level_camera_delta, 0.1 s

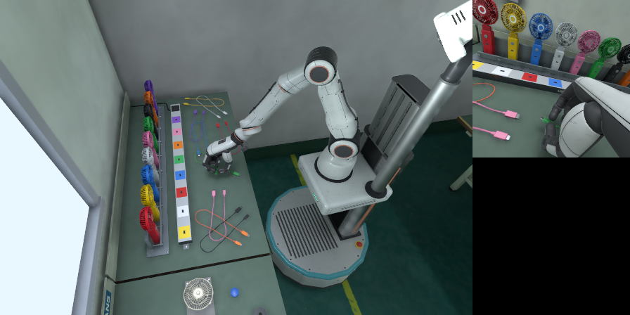R -106 1101 819, -11 94 -32, -99 -8 10, 0, tips 24 52 154, 26 79 157, 9 62 98, -14 58 88, -30 57 79. Base. Camera 1137, -1 77 64, 100 1 0

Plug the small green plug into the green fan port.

R491491496505485504501t500502499i500499499m500500501r501500500l501500500 B500500500
